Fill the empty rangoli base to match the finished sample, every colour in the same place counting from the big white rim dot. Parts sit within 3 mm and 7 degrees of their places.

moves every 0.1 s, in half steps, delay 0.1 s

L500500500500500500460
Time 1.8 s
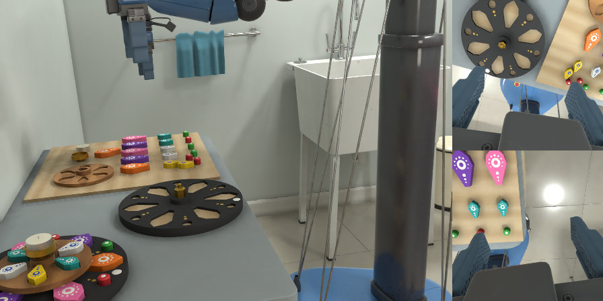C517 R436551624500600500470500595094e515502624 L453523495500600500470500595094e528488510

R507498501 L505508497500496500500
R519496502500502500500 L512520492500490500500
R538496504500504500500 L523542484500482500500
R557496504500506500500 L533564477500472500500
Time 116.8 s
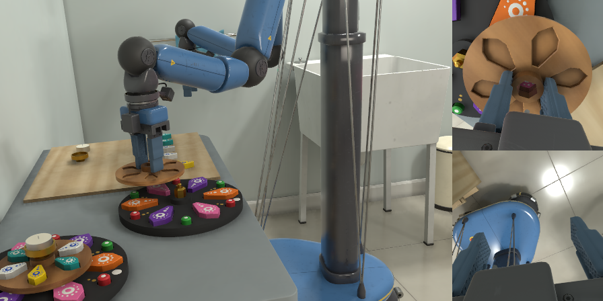C517 R461581709500600500514500599094e534546685 L457580493500600500423500563035e510538551

L562498450
L548500461
L532500474
L517498485
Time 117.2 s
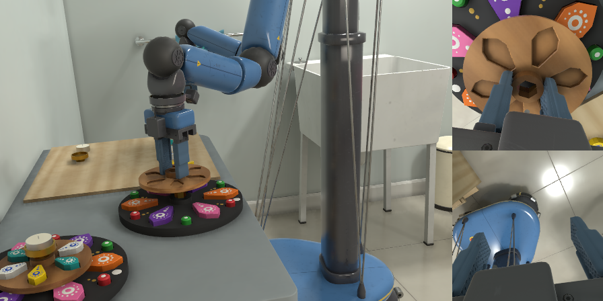C517 R461581709500600500514500599094e534546685 L468580484500600500423500563035e514538548

L508498494
hold
L500500500500502500500
hold
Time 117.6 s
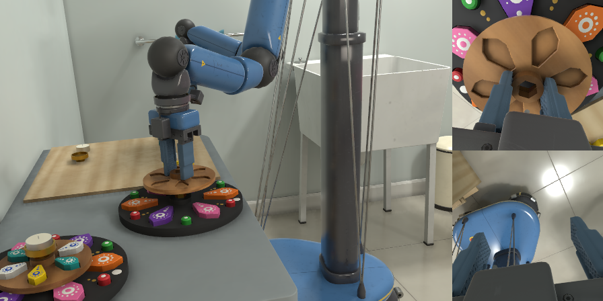C517 R461581709500600500514500599094e534546685 L469580483500600500423500564035e514538547

L500498500500500500500
L500500500
L500514500
L500530500
L500530500
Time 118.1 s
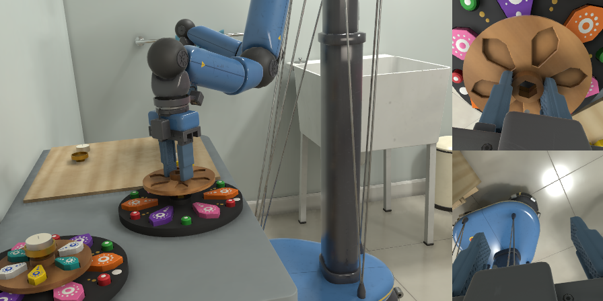C517 R461581709500600500514500599094e534546685 L469583483500600500423500564035e514538548

L500522500
L501518502
L500514500
L500508500
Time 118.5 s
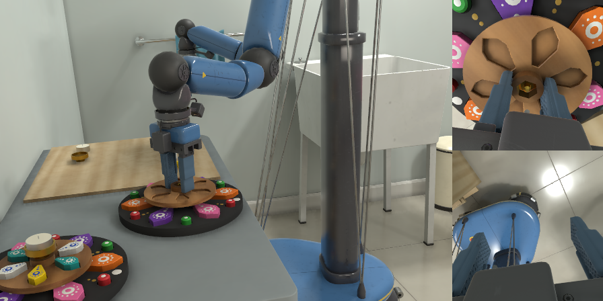C517 R461581709500600500514500599094e534546685 L469588483500600500423500564035e515538548

hold
hold
L500500500500500500510
L500500500500500500509
hold
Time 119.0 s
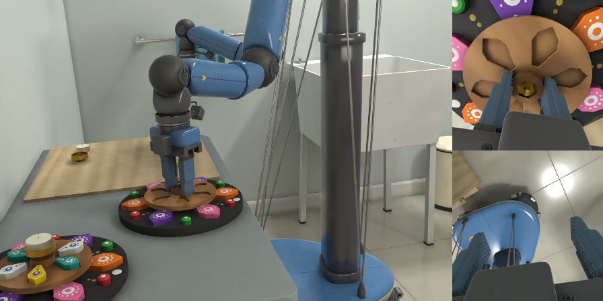C517 R461581709500600500514500599094e534546685 L469589483500600500423500564037e515538548

hold
hold
hold
L501490502
L501472502
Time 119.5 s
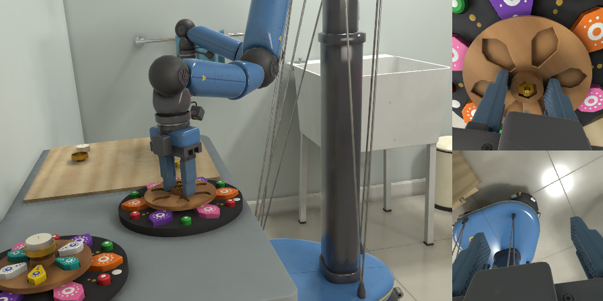C517 R461581709500600500514500599094e534546685 L469588483500600500423500564044e515538548

L499468507500502500500
L496478520500506500500
L493490541500512500500
L488496563500516500500
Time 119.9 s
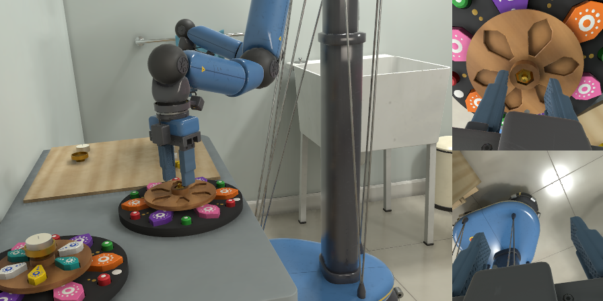C517 R461581709500600500514500599094e534546685 L469583486500600500425500566044e515539551

L483500586500520500500
L481500600500526500500
L480500605502528499500
L480500607502528499500
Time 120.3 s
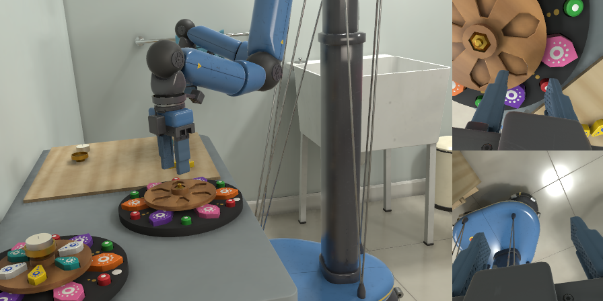C517 R461581709500600500514500599094e534546685 L465583506500600499438501578044e520543563

L480500607502528499500
L480500607502528499500
L479500608501528502500
L479500608501526502500
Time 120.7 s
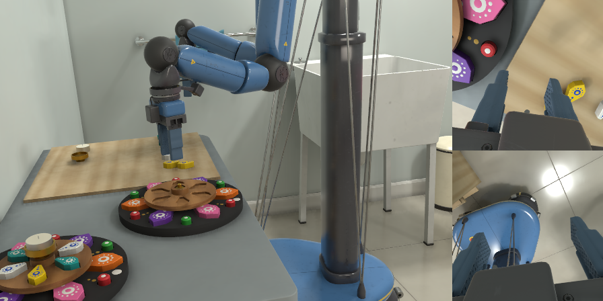C517 R461581709500600500514500599094e534546685 L461583529501600499456501590044e526545572

L479502603502526499500
L480506596502526499500
L483512584503522501500
L488522568503516501500
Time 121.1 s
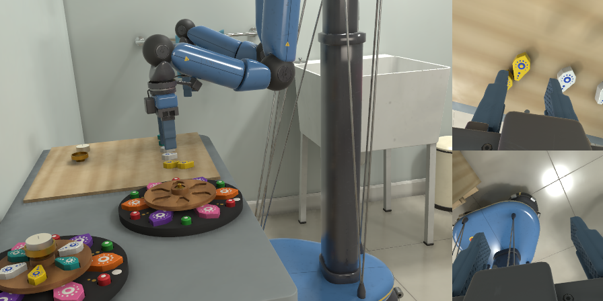C517 R461581709500600500514500599094e534546685 L456584551501600499474501597044e530545576

L492526548501512502500
L494522529500508500500
L496514515
hold
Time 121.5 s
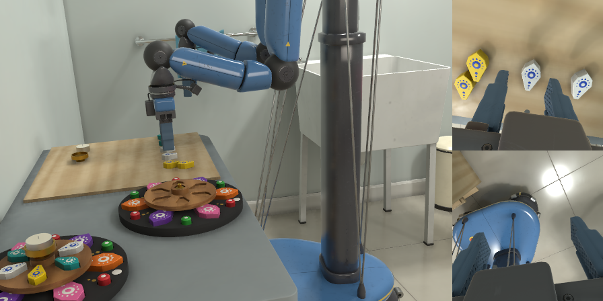C517 R461581709500600500514500599094e534546685 L455588560501600499482501598044e531545577

hold
L500500500
hold
L500508500
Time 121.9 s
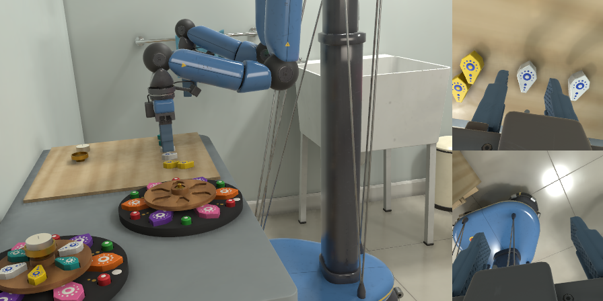C517 R461581709500600500514500599094e534546685 L455589561500600500482500598044e531546577

L499520498
L499526498
L499522498
L500512500
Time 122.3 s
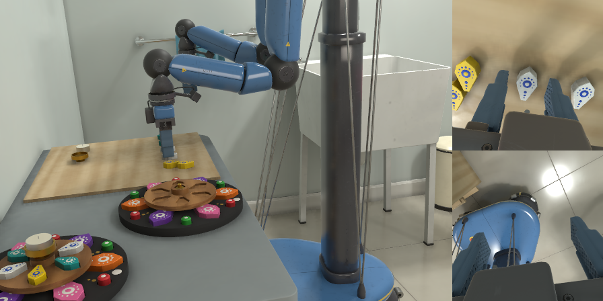C517 R461581709500600500514500599094e534546685 L454594561501600500482500598044e532546577

L500504500
hold
hold
L500500500501500502471
hold
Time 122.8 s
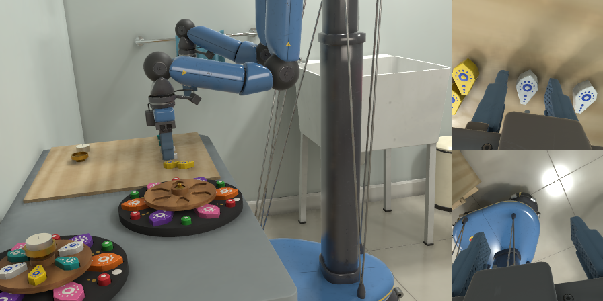C517 R461581709500600500514500599094e534546685 L454594561500600500482500598044e532546577

hold
hold
hold
hold
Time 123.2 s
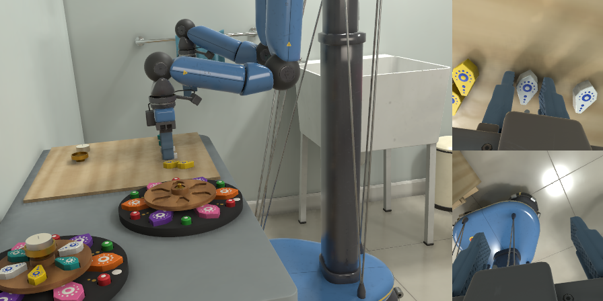C517 R461581709500600500514500599094e534546685 L454594561500600500482500598024e532546577

L500496500
L500480500
L502462499
L504450494500490500500
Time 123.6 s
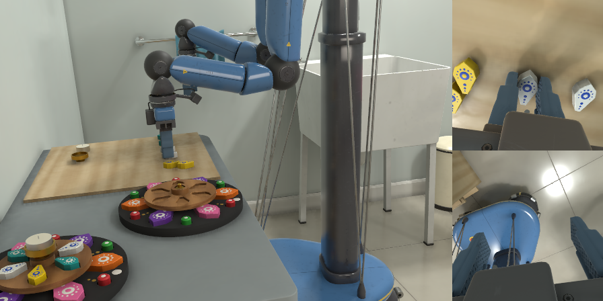C517 R461581709500600500514500599094e534546685 L454591561499600500482500598023e532546577

L506448484499476498500
L509460473499460498500
L513476463500444500500
L515490453500430500500
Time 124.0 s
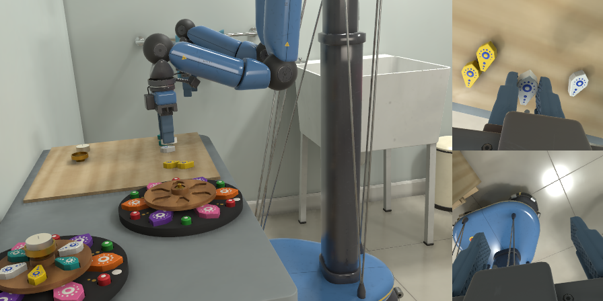C517 R461581709500600500514500599094e534546685 L456582556500600500460500592023e530545576

L517496447500422500500
L519500447500418500500
L519500447500418500500
L521500446499418498500
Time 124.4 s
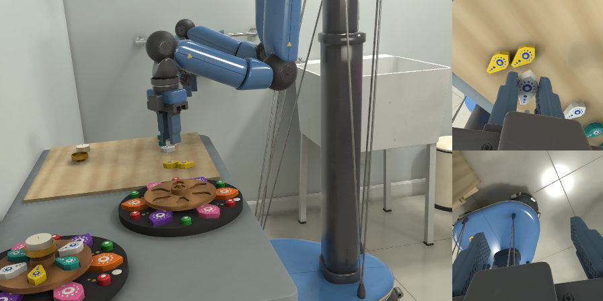C517 R461581709500600500514500599094e534546685 L460581545500600501415500553023e530545575

L521498446499416498500
L519500447498416501500
L519500447498418501500
L521500446500418500500
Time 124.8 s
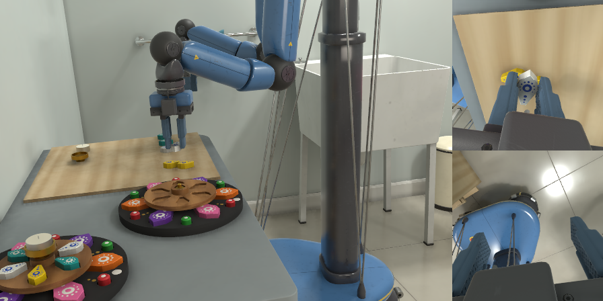C517 R461581709500600500514500599094e534546685 L464581533500600500400500492023e529545573

L521500446500418500500
L519498447499418498500
L519498447499416498500
L518500445499416498500
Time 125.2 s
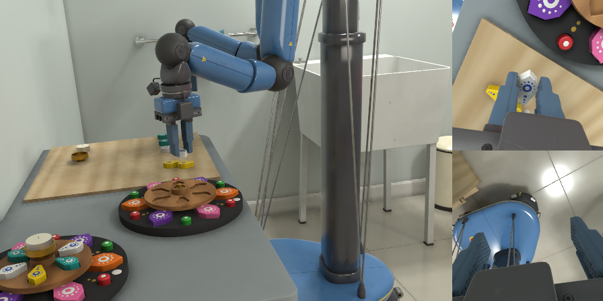C517 R461581709500600500514500599094e534546685 L468581521500600501424501435023e526545570

L520500444498418501500
L521500446498418501500
L519498447500418500500
L519498447499418498500
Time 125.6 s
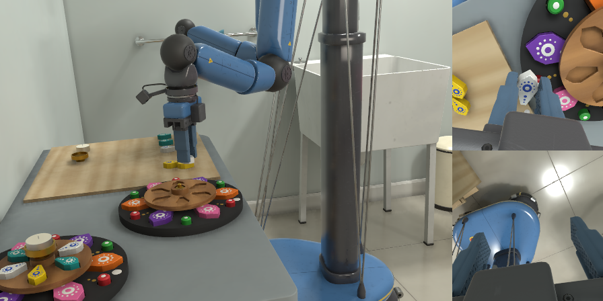C517 R461581709500600500514500599094e534546685 L473581509500600500478500402023e524544565

L519500447499418498500
L519500451500422500500
L518498454498428501500
L515498462497442499500
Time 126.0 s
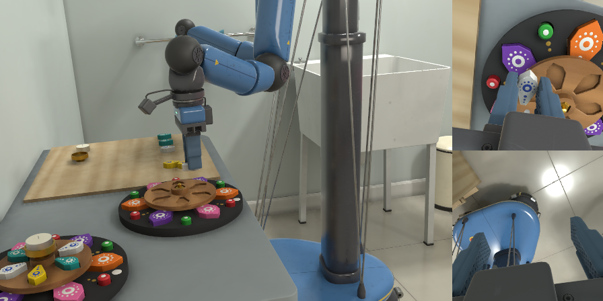C517 R461581709500600500514500599094e534546685 L477581497500600501537501407023e522543559

L510498471499456498500
L507500481500470500500
L504500489500482500500
L502500495500492500500
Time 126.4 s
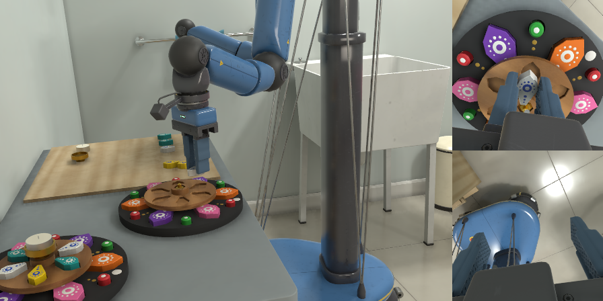C517 R461581709500600500514500599094e534546685 L479581492500600500564500423023e521542556

hold
hold
hold
hold
L501512502
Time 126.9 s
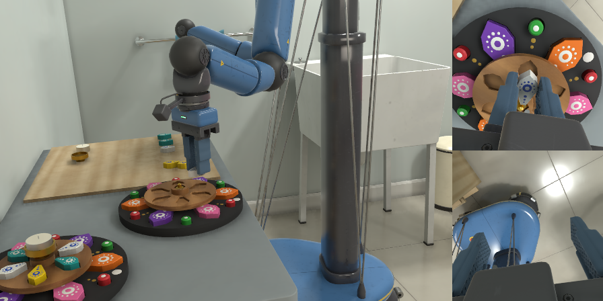C517 R461581709500600500514500599094e534546685 L479581491500600500565500424023e521542556

L500524500
L502526499
L502520499
L500518500
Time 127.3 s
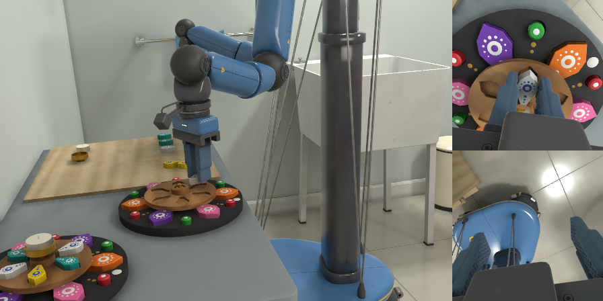C517 R461581709500600500514500599094e534546685 L479586491500600500565500424023e522542557

L500514500
L500508500
hold
hold
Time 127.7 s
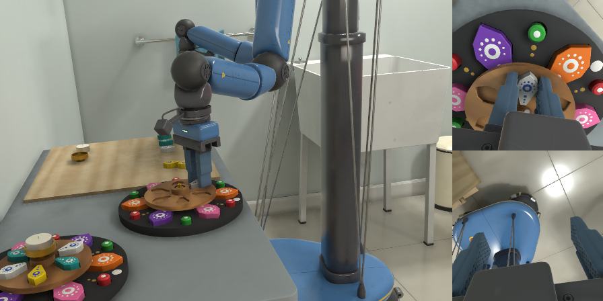C517 R461581709500600500514500599094e534546685 L479588491500600500565500424023e522542557

hold
L500500500500500500514
hold
hold
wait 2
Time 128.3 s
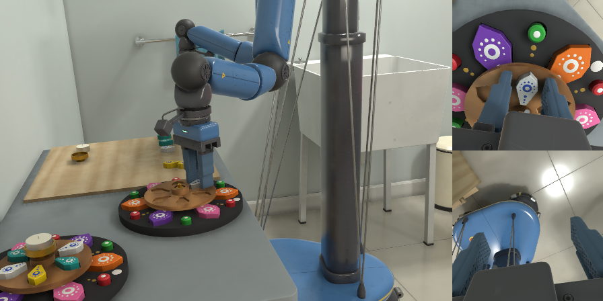C517 R461581709500600500514500599094e534546685 L479588491500600500565500424037e522542557

hold
L500490500
L500472500
L498468505500506500500
L496478515500516500500
